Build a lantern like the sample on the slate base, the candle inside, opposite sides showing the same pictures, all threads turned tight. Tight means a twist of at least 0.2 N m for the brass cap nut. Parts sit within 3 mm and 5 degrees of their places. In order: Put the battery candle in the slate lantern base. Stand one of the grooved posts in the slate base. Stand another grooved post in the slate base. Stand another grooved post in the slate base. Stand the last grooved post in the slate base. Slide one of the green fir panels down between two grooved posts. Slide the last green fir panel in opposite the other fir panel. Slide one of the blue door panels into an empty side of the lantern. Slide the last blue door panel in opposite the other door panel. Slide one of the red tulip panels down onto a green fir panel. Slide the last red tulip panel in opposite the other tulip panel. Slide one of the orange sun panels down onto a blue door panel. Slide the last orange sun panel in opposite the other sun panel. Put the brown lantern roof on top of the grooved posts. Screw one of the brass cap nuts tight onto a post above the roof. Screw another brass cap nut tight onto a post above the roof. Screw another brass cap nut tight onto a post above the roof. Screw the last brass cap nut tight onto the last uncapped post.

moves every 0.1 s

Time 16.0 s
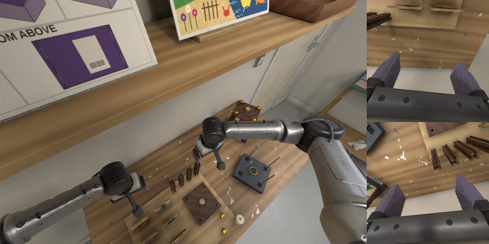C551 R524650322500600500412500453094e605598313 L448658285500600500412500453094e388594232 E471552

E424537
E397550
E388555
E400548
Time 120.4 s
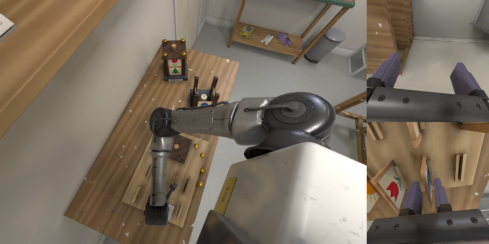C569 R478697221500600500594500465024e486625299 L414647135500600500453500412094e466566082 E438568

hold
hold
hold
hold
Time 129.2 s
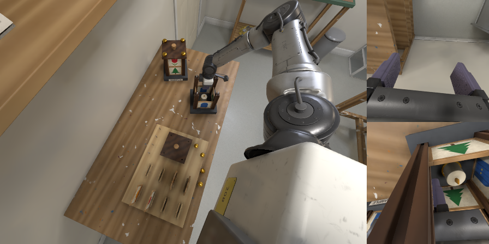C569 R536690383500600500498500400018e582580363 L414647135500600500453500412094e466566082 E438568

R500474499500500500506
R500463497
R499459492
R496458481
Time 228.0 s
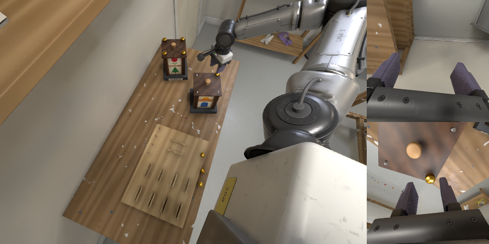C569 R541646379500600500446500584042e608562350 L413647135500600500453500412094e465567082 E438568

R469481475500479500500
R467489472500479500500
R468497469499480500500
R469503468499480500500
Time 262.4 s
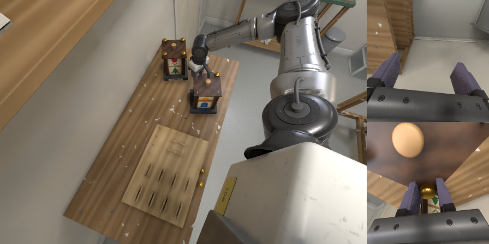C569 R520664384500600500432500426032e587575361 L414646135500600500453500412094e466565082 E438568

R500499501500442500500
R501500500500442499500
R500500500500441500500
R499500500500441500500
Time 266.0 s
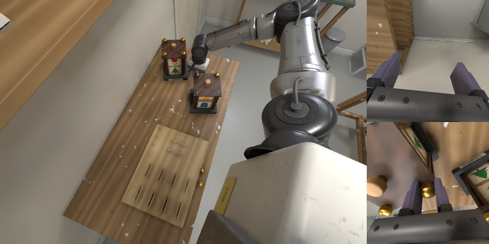C569 R520664384500600500413500549026e586575361 L414646135500600500453500412094e466565082 E438568

R499500500500557500500
R499500500500554500500
R500500500500536500500
R500500501500515500500
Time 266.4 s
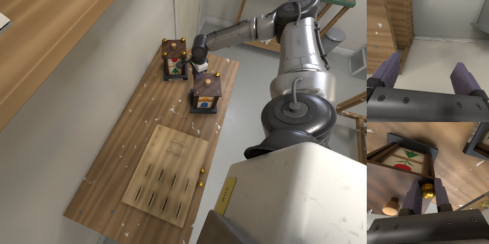C569 R520664384500600500457500590025e587575361 L414646135500600500453500412094e466565082 E438568

hold
hold
R500500500500500500510
hold
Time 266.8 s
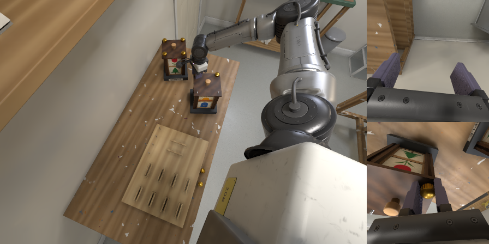C569 R520664384500600500458500591025e587575361 L414646135500600500453500412094e466565082 E438568

hold
hold
hold
hold
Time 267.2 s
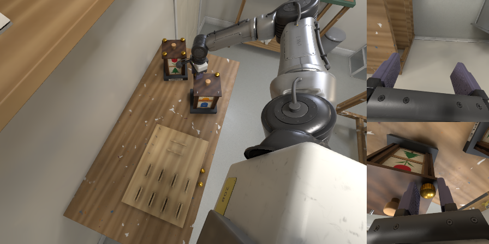C569 R520664384500600500458500591035e587575361 L414646135500600500453500412094e466565082 E438568

hold
hold
R500486500500496500500
R498472498500492500507
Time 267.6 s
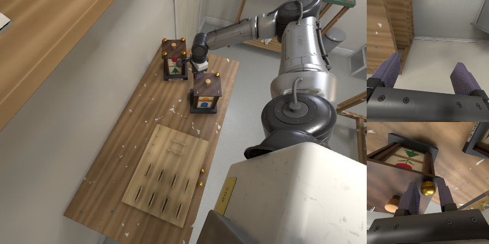C569 R520660384500600500455500589035e587575361 L414646135500600500453500412094e466565082 E438568

R494462494500487500500
R488461486500483500500
R483465477500480500500
R478473470500480500500
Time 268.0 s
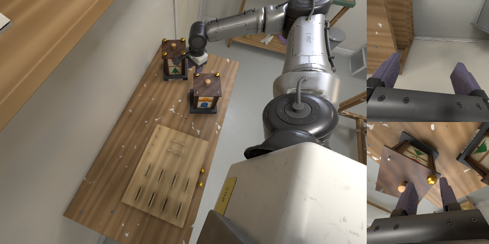C569 R516646378500600500437500578042e590571360 L414646135500600500453500412094e466565082 E438568

R474482465500480500500
R473489462500480500500
R475497460500480500500
R477501458499480500500
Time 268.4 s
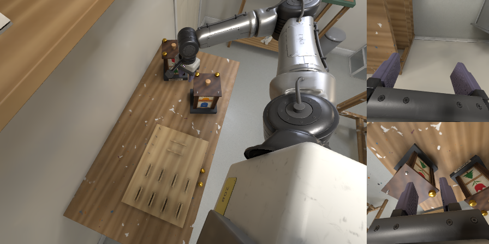C569 R504641361500600501415500553042e584574362 L414646135500600500453500412094e466565082 E438568

R479506457499479500500
R481508457500480500500
R484511456500480500500e472513504
R486513456500480500500
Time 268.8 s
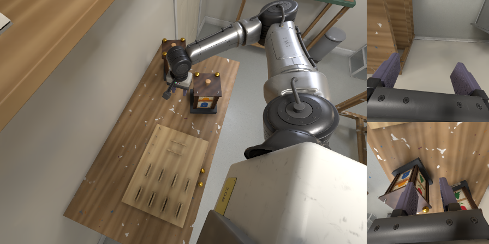C569 R497645343500600500404500526042e574579364 L414646135500600500453500412094e466565082 E438568

R489516456500480500500
R493518455500480500500
R496519455500480500500
R498519457499480500500
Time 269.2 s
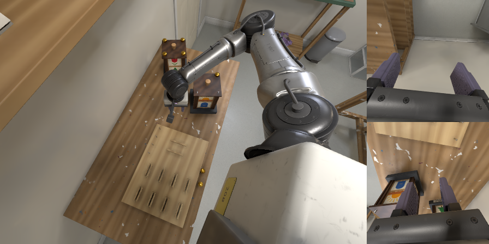C569 R494652324500600501400500498042e564587365 L414646135500600500453500412094e466565082 E438568

R501521457499480499500
R505522458500480500500e476520495
R508523458500480500500
R510523460500480500500
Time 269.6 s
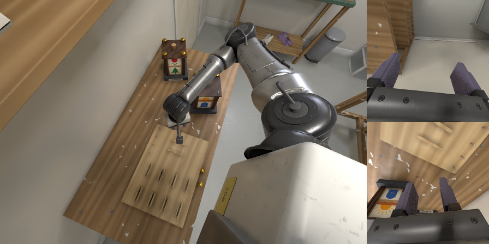C569 R496661307500600500405500469042e554596363 L414646135500600500453500412094e466565082 E438568

R512523460500480500500
R514524461500480500500
R517524462500480500500
R519524463500480500500e484524487
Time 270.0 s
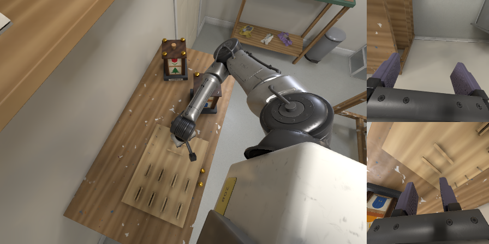C569 R502671291500600501418500443042e546607358 L414646135500600500453500412094e466565082 E438568

R520525464500480500500
R521525465500480500500
R524526466499480499500
R525526467499479500500
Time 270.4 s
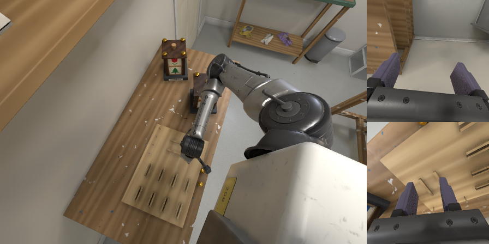C569 R510681278500600500435500424042e541618351 L414646135500600500453500412094e466565082 E438568

R525525469500480500500e490524481
R526526470500480500500e490523480
R526527472500480500500e492523479
R526528473500480500500e494523479
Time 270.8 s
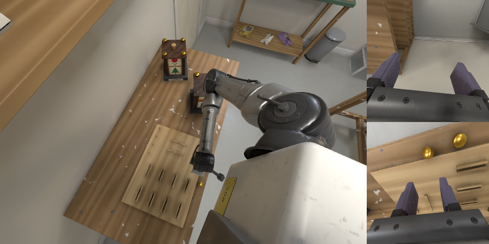C569 R522693264500600501463500407042e538627343 L414646135500600500453500412094e466565082 E438568

R521525479500483500500e495518482
R514521486500488500500e496512487
R507513494500493500500e498506493
hold
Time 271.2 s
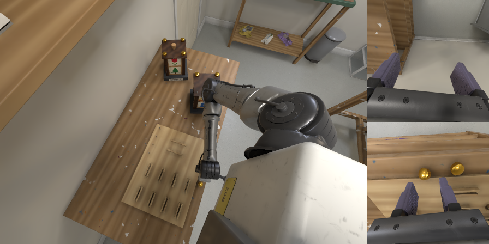C569 R527701259500600501478500402042e536633337 L414646135500600500453500412094e466565082 E438568

hold
hold
hold
R502513503
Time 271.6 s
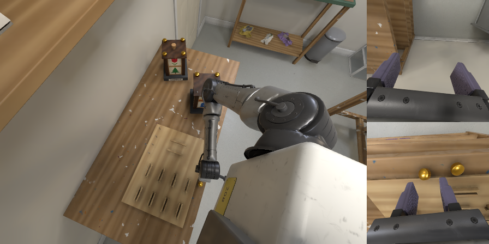C569 R527701259500600500478500402042e536633337 L414646135500600500453500412094e466565082 E438568

R504526506
R504529505499501499500
R501522502
R499513500500500500500
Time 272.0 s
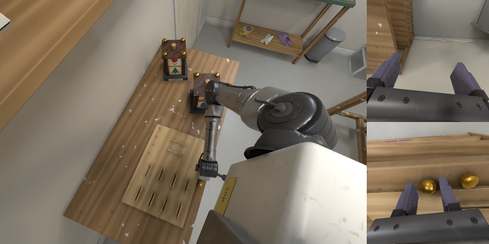C569 R528712261500600500477500403042e539635336 L414646135500600500453500412094e466565082 E438568

R500505500e497501499
hold
R500499501500500500460
R500499500500500500460
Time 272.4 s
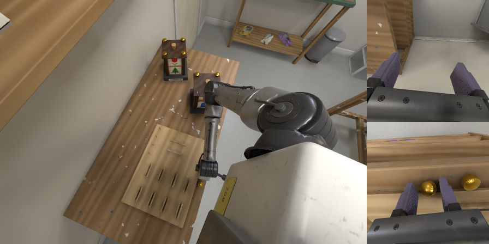C569 R528712261500600500478500402042e538635336 L414646135500600500453500412094e466565082 E438568

R500500499500500500460
hold
R500500500500500500463
hold
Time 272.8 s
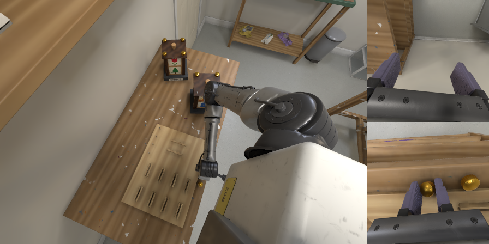C569 R528712261500600500478500402027e538635336 L414646135500600500453500412094e466565082 E438568

hold
hold
R499488500
R499476502500498500500
